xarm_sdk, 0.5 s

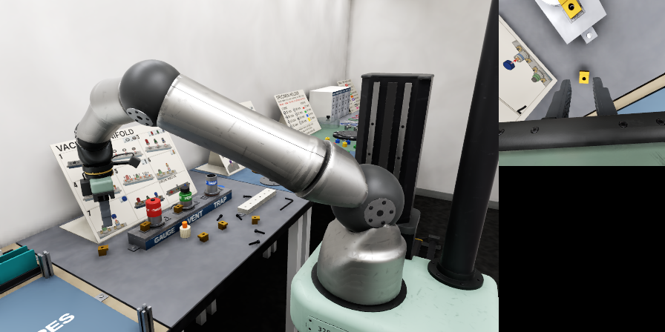R 115 -617 96, 0 0 -100, 50 86 0, 28. Base. Camera 582 109 494, -81 -50 -31, -53 85 -1
arm.set_servo_cartesian([115.4, -617.2, 96.4, 179.9, -0.3, 149.9])
arm.set_gripper_position(219)
base.move(0.0, 0.0, 0.0)

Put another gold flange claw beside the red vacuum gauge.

arm.set_servo_cartesian([135.4, -628.0, 54.0, 179.8, -0.1, 142.0])
base.move(-0.2, 0.0, 0.0)
